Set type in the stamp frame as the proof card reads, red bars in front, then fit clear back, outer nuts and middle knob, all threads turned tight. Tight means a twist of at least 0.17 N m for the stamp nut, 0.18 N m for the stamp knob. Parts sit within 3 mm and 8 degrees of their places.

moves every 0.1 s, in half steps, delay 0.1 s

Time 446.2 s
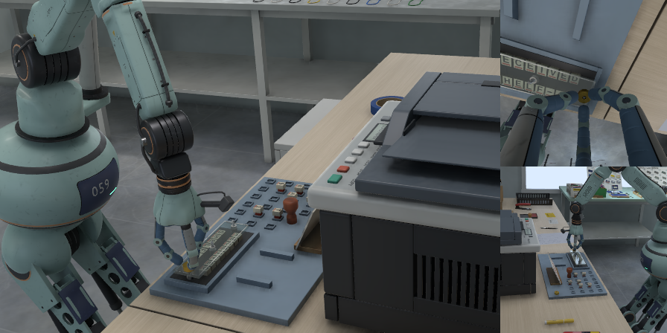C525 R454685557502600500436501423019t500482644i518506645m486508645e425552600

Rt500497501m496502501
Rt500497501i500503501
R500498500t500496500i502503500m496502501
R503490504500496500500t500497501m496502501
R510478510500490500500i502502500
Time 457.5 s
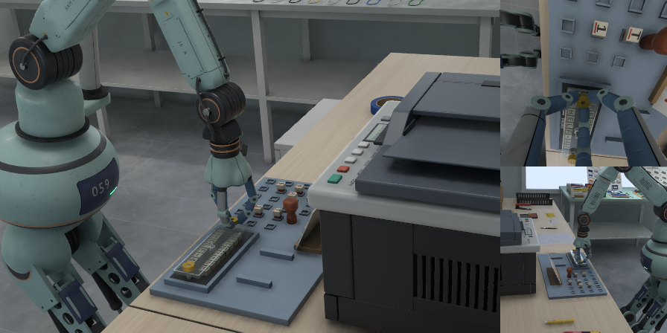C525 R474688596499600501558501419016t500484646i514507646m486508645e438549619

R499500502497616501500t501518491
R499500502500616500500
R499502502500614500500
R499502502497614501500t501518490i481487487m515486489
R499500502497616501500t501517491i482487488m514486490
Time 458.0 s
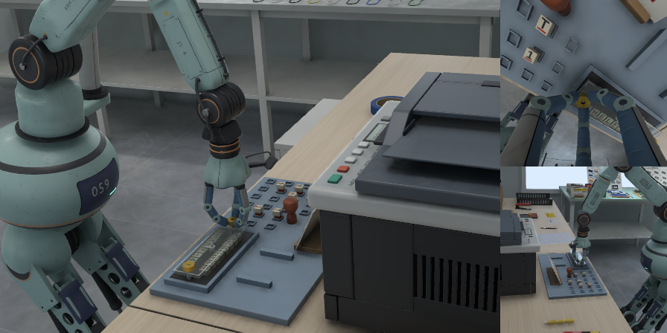C525 R474688596499600501456500410016t500484646i514507646m486508645e438549619

R500500500499616502500
R500502500500614500500
R502502501498614499500
R502500501497614501500
R502500501499610502500
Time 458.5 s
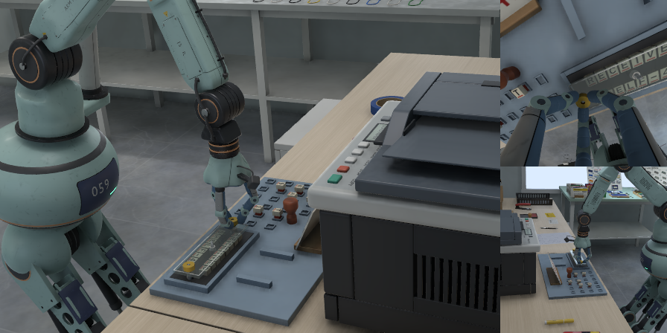C525 R474688596499600501400500497016t500484646i514507646m486508645e438549619

R502502501500576500500
R500502500500530500500
Rt501518491
Rt501517491i484488489m513487491
Rt501514493i486490492m511490493
R500500500500498500500t500506497i494495497m504495497
R500500500500494500500t500499500i501500500m499500500
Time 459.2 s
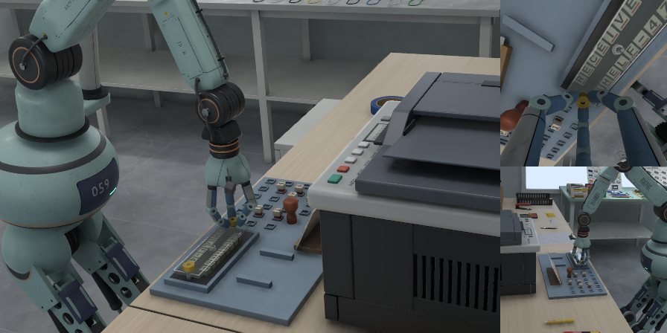C525 R474688596499600501409499541016t500483646i514507646m486508645e438549619

R500500500500484500500t500497500i502501500m498501500
R500500500500472500500t500496500i504502500m497502500
R500500500500440500500
R500500500502406501500m499501500
R502500501502390501500t500499500i503502500m499501501
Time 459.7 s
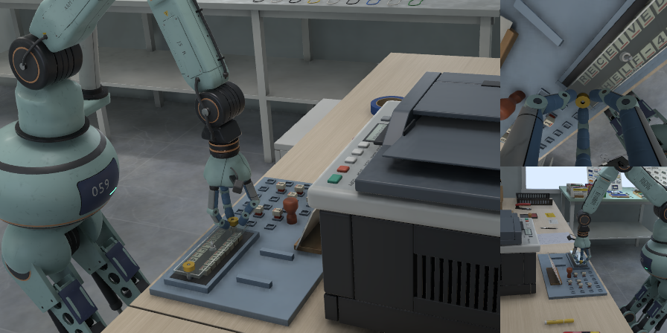C525 R474688596499600500401499516025t500479646i517509646m482509645e438549619

R500500500500384500500t500499500m498501501
R500500500501384498500t500499500m498501501
R500500500503386499500t500499500
R500500500502386501500m499501500
R500500500502382501500
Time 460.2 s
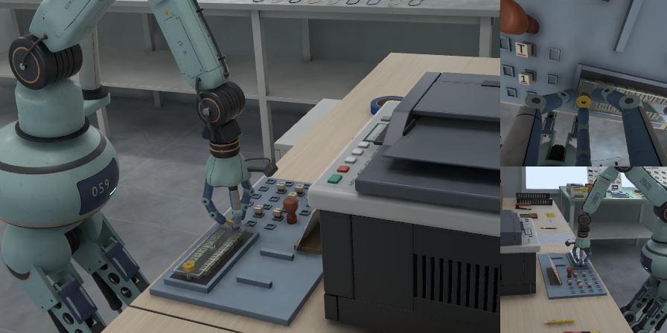C525 R474687596499600500438500421029t500477646i520511646m480511646e438549619

R500500500502382501500
R500500500503384499500
R500500500503384499500
R501500498503384499500
R500500500502384501500
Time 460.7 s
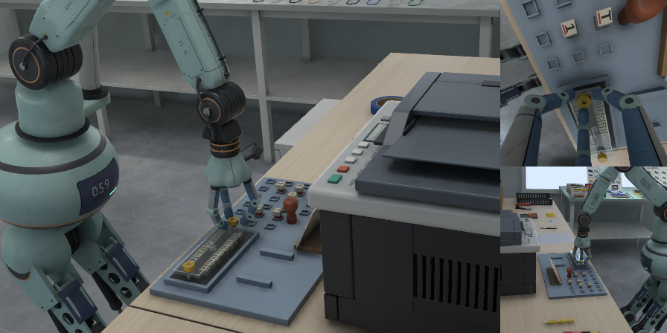C525 R474687596499600500542501409030t500477646i520511646m480511646e438549620

R500500500502386501500
R500500500503384499500
R500500500503384499500
R500500500502384501500
R500500500500384500500
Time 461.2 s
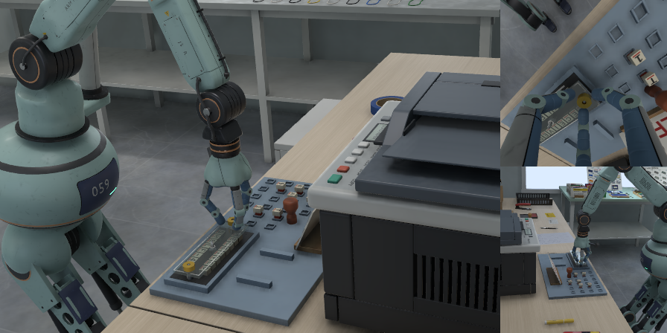C525 R474687596499600501600501496030t500477646i520511646m480511646e438549619

R500500500503384499500
R500500500503384499500
R500500500502384501500
R500500500500382500500
R500500500503386499500
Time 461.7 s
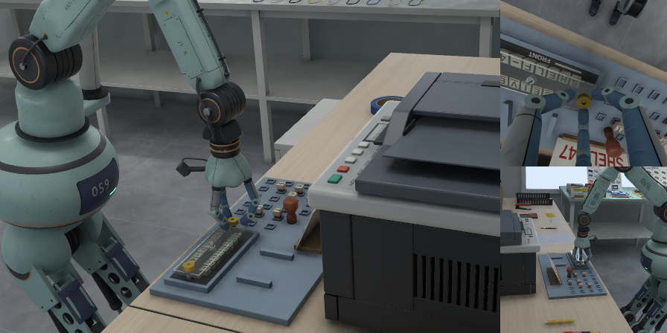C525 R474687596498600500549500587030t500477646i520511646m480511646e438549619

R500500500503384499500
R500502500503384499500
R500502500500388500500
R500500500500424500500
R500498500500470500500
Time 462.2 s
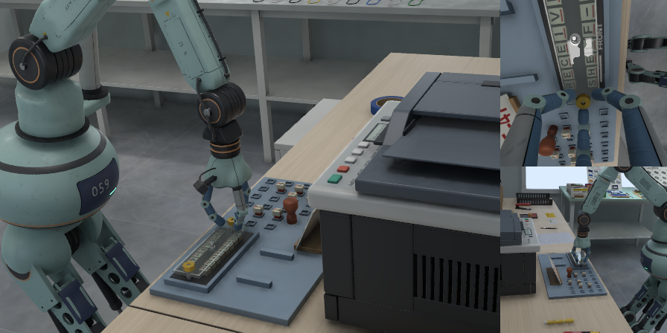C525 R474688596499600500446499584030t500477646i520511646m480511646e438550619

R500500500
hold
Rt500503500i498499500m502499500
R500500500500502500500t500504500i496498500m503498500
R500500500500506500500t500504500
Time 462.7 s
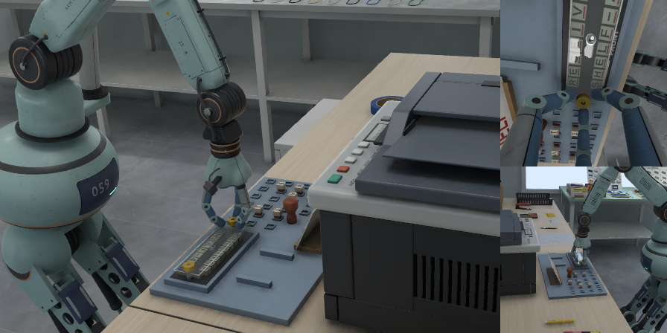C525 R474688596499600500436499577028t500479646i519511646m481511646e438549620

R500500500500516500500t500504500i496498500m503498500
R500500500500528500500t500504500i496498500m503498500
R500500500500558500500t500499500m504498500
R500500500500592500500t500505498i493496497m506497497
R500500500500608500500t500512494i485493491m513492492
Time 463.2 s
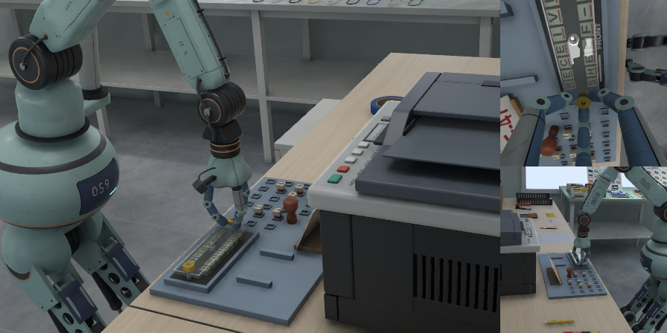C525 R474688596499600501466499594020t500482647i515508647m485510647e438549619

R500500500497614501500t500518490i479489486m520486486
R500498500499612502500t500518490i479488486m520486486
R500498500500612500500i480488486m520485486
R498498499500614500500t500519490i479487485m520484485
R498498499499614502500i478487485
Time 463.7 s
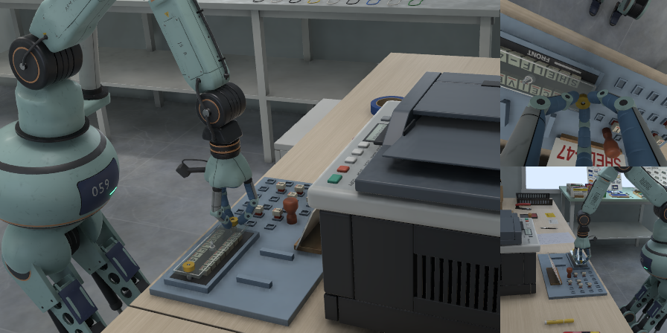C525 R474688596499600501566500575016t500484645i513508645m487509645e438550619

R500498500499612502500
R500498500497614501500
R498498499497614501500
R498498499499612502500
R498500499499614502500t500518490i479486485m519483485
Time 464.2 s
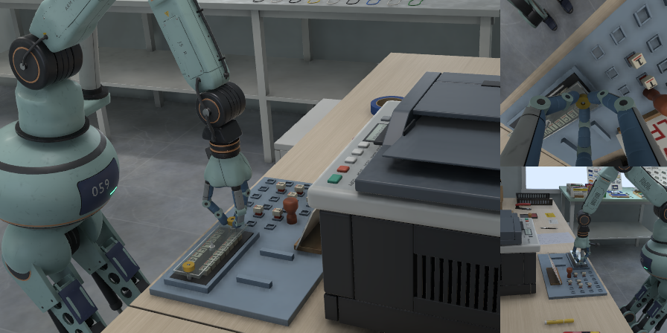C525 R474688596499600501598501479016t500484645i512508645m487509645e438549619

R498500499499614502500
R498498499499614502500
R497498501499614502500
R497498501497614501500
R497498501497614501500
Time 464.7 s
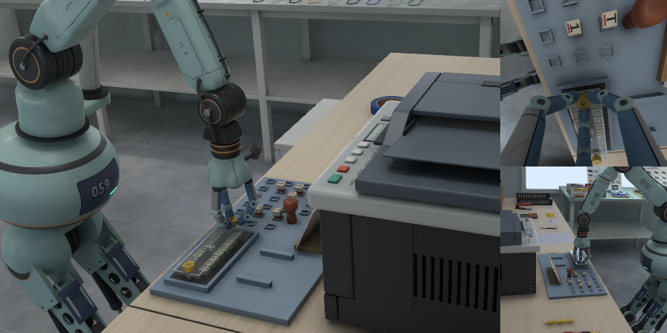C525 R474688596499600501528501404016t500484645i513508645m486509645e438550619

R497498501499612502500
R497498501499614502500
R499498502499614502500
R498498503497614501500m519482485
R499498502497614501500
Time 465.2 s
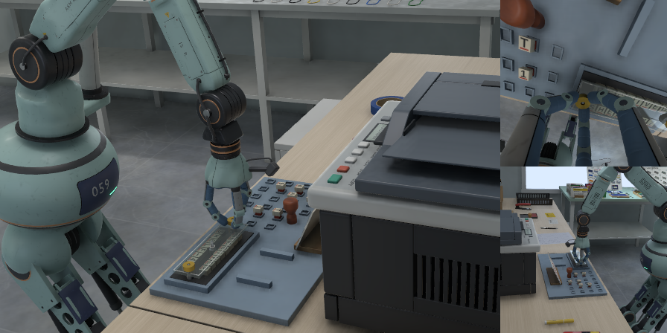C525 R474688596499600501429500429016t500484645i513508645m486509645e438550619

R499498502499612502500
R499498502499614502500
R499498502499610502500
R499498502499574502500
R500498500500530500500
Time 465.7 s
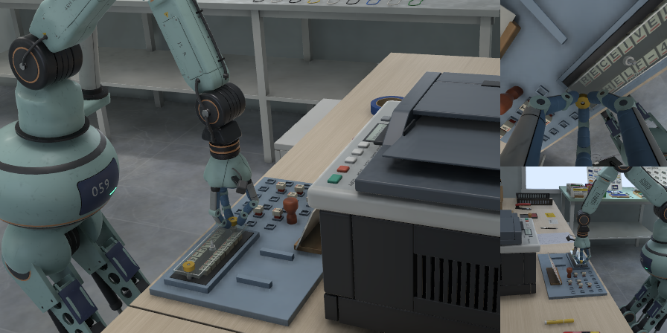C525 R474688596499600501403499523016t500484646i512508645m486508645e438550619

R502498501500506500500t500518490i481486486m518483486
Rt500516492i484487489m516484488
Rt500511495i489491493m511490493
R502498501500496500500t500505498i495496497m505495497
R500496500500492500500t500499500i500501500m500501500
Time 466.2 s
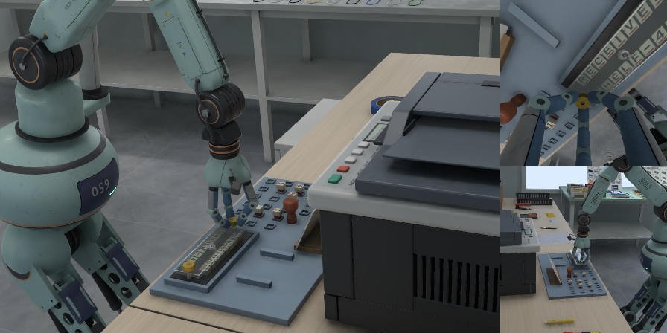C525 R474688596499600501404499529016t500483646i513508645m486508645e438550619

R500496500500484500500t500498500i502501500m498501500
R502496501500472500500t500497500i503502500m497502500
R502498501500442500500t500498499
R500500500500408500500m499500500
R500500500500392500500t500499500i502501500
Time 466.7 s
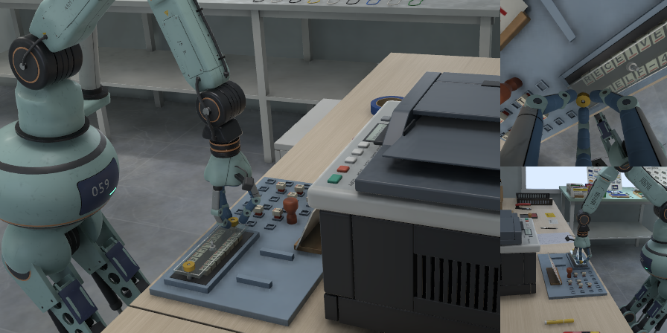C525 R474687596499600501400499494024t500479646i516510646m482510646e438549619

R499500502500388500500t500499500i503501500m499501500
R499500502502386501500t500498501i503501501m498501501
R500500500502388501500
R501500498503388499500m498501501
R500500500503386499500i501500500
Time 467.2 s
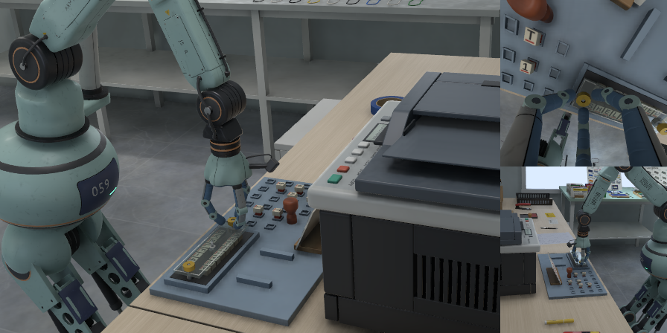C525 R474687596498600500456499410029t500477646i519511646m481511646e438549620

R500500500502386501500t500499500
R500500500502386501500
R500500500503388499500
R500500500503386499500
R500500500502386501500
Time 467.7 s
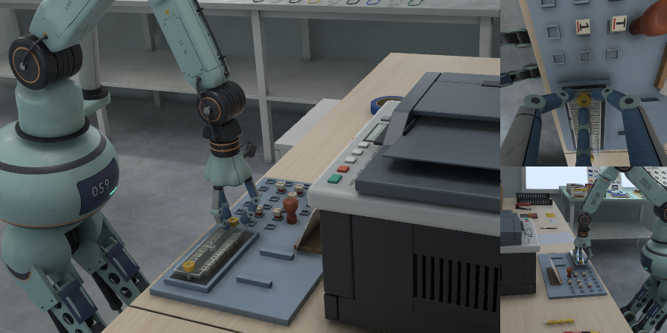C525 R474687596499600500557501418031t500476646i520511646m480511647e438549620

R500500500502386501500
R500500500502388501500
R500500500502388501500
R500500500503388499500
R500500500503388499500
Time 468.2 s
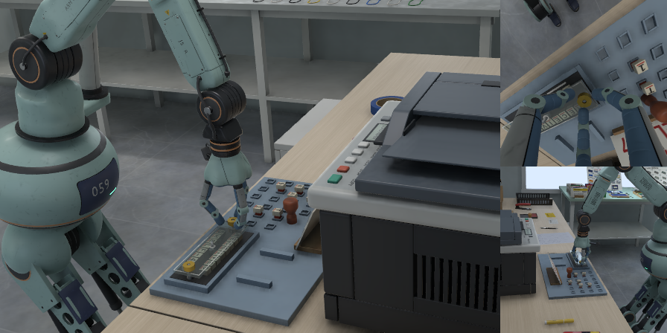C525 R474687596498600500599502511031t500476646i520511646m480511647e438549620

R500500500502388501500
R500500500502386501500
R500500500502386501500
R500500500501388498500
R500500500503386499500
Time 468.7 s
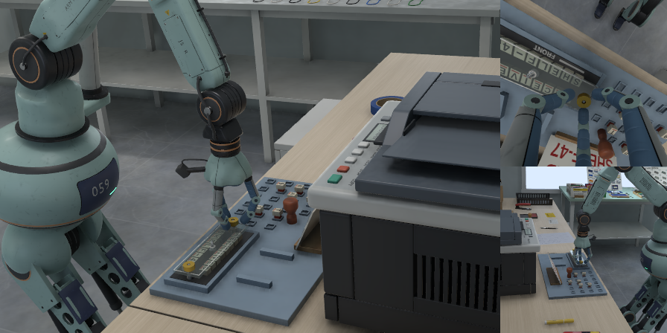C525 R474687596498600500538501592031t500476646i520511646m480511647e438549620

R500500500502386501500
R500502500502386501500
R500502500501392498500
R500500500501428498500
R500500500500470500500
